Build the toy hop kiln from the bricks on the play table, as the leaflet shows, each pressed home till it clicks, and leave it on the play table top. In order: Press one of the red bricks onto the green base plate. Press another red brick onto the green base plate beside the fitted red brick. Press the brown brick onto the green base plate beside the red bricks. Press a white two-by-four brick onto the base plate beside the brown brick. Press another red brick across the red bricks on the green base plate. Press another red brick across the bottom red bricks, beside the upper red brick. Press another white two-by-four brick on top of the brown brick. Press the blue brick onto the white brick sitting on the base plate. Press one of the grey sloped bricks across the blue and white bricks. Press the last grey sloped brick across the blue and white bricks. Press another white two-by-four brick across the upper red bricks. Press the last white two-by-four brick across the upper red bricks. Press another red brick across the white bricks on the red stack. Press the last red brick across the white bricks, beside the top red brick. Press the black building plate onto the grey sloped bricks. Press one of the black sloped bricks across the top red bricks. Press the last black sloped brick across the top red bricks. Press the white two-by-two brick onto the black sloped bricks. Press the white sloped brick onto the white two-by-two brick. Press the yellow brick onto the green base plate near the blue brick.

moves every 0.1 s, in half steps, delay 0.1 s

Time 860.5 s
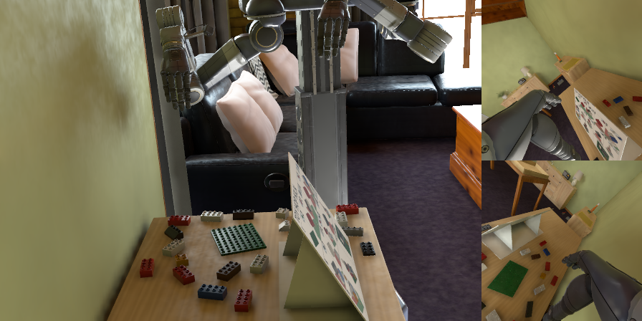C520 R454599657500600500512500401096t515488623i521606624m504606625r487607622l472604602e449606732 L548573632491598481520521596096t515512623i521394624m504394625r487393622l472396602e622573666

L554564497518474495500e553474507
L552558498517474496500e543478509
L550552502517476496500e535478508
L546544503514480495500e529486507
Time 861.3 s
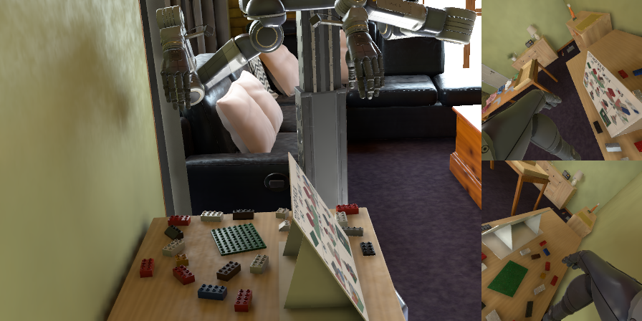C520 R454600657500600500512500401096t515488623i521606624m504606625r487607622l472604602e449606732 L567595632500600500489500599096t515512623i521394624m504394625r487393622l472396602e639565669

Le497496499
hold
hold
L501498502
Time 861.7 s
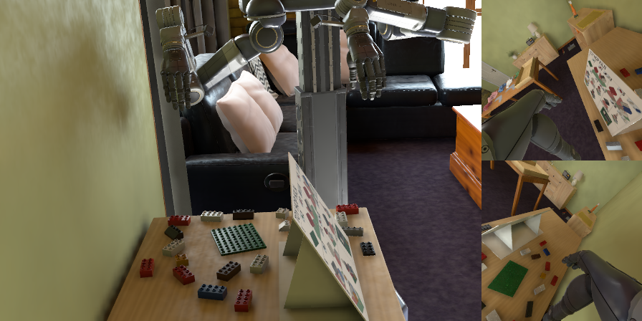C520 R454599657500600500512500401096t515488623i521606624m504606625r487607622l472604602e449606732 L568595632500600500488500599096t515512623i521394624m504394625r487393622l472396602e640564669

hold
hold
L503498505
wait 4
Li501500500r500513502l500503502
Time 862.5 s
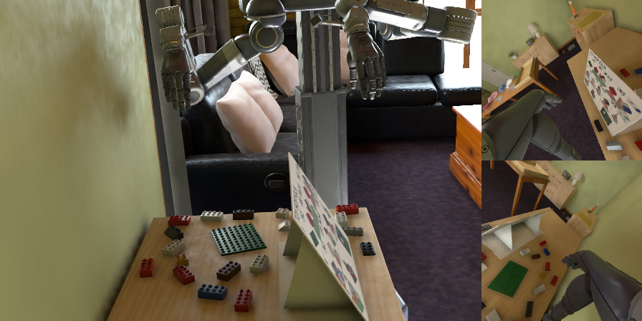C520 R454599657500600500512500401096t515488623i521606624m504606625r487607622l472604602e449606732 L568595632500600500488500599096t515512623i521394624m504394625r487393622l472396602e640564669

Li502500500m501500500r500540494l502524507
Li502500500m502500500r502560468l506556494
Lr503549450l507559464
Lr502522455l504535454
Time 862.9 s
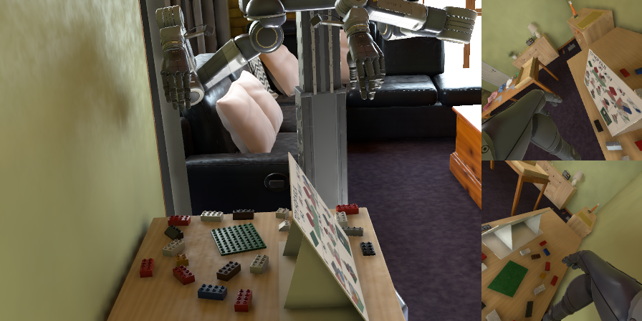C520 R454599657500600500512500401096t515488623i521606624m504606625r487607622l472604602e449606732 L568595632500600500488500599096t515512623i523395624m505394625r488450601l476442604e640564669

Lr501504477l501506469
Ll500499487
Lr500500498
Ll501500498
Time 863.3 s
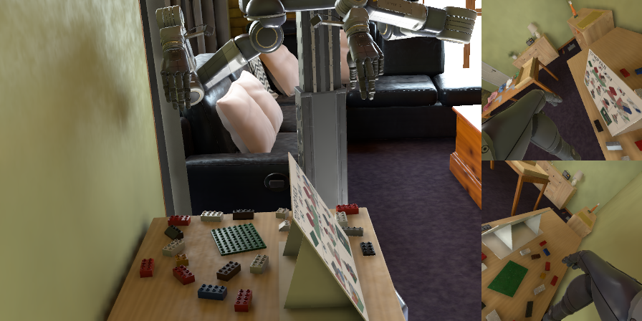C520 R454599657500600500512500401096t515488623i521606624m504606625r487607622l472604602e449606732 L568595632500600500488500599096t515512623i523394624m506394625r490460567l478461561e640564669

Ri501500500r500487501l500497502 Lr500499499l500500499
Ri502500500m501500500r500460494l502476507 Ll500500499
Ri502500500m502500500r502440468l506444494
Rm502500500r503452451l507441464
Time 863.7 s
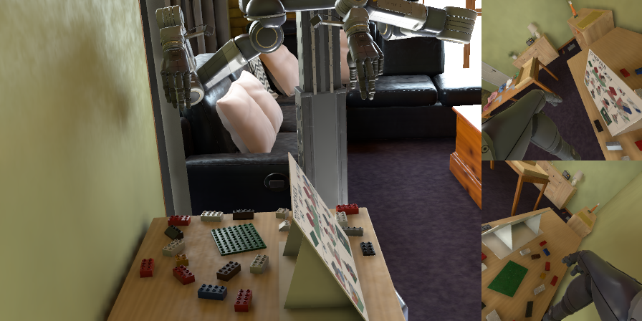C520 R454599657500600500512500401096t515488623i523605624m505606625r487575619l473586609e449606732 L568595632500600500488500599096t515512623i523394624m506394625r490460566l478461560e640564669

Rr502478455l504465454
Rr501496477l501494469
Rl500501487
Rt500501501i500497501m500498500r500501497 Lt500498501i500503501m500502500
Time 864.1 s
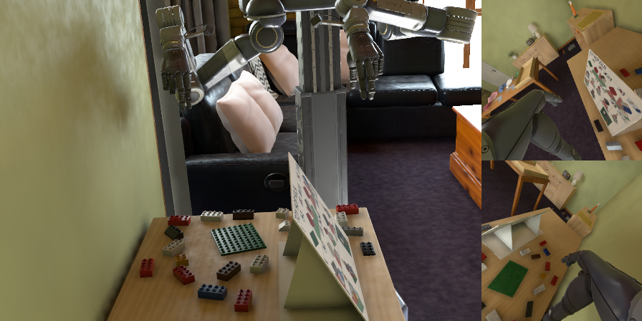C520 R454599657500600500512500401096t515488623i523606624m506606625r490540568l478539563e449606732 L568595632500600500488500599096t515512623i523394624m506394625r490460566l478461560e640564669

R504500502t500510501i500487501m500490500 L503502505500502500500t500490501i500513501m500510500
R504504499t500509501m500488500r500500499 L506504508500506500500t500489501m500512500
R510516493500498500500t500508501i501496500m500490500 L513518518500518500500t500494501i501504500m500510500
R517532486500496500500t500505500i501499500 L522534531500530500500t500495500i501501500
